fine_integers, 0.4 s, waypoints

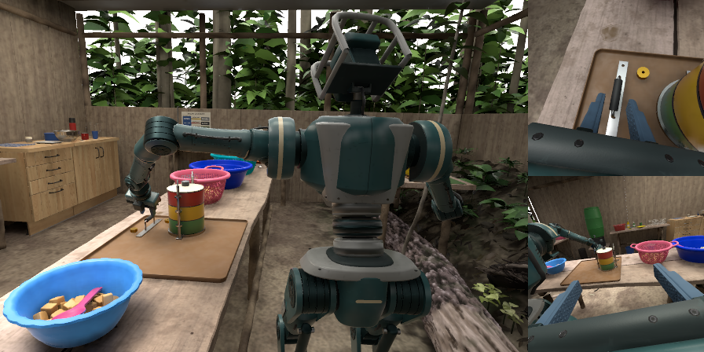R 411 -180 346, 2 100 -7, 100 -1 8, 110. L 296 701 81, 64 10 -76, -10 -97 -21, 34. Base. Camera -819 274 459, 98 -2 -20, -2 -100 2
41081,-17961,34649,-12319,-13151,-12441,11000,29597,70108,8099,-27882,2500,-9984,3364,0,0,0

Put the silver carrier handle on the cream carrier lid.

41080,-17961,34649,-12318,-13149,-12440,11000,32425,70567,3895,-27829,2450,-9773,3364,-18,1,3
